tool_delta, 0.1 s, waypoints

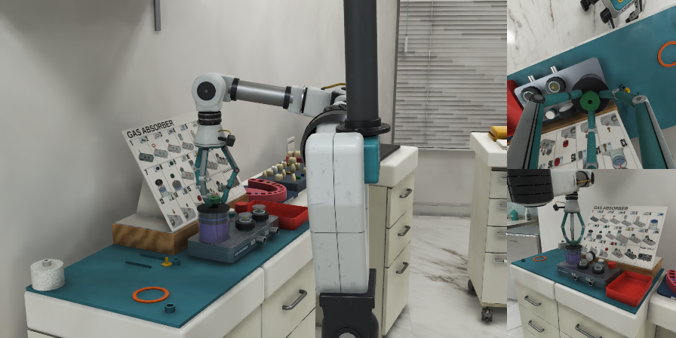R -113 503 1688, 0 100 0, -98 1 -21, 38, tips 0 -28 200, 21 12 200, -21 12 200. Base. Camera 665, 0 24 97, 100 1 0

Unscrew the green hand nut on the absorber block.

R500500500500500500494t500501499i497498500m502499500 B500499500
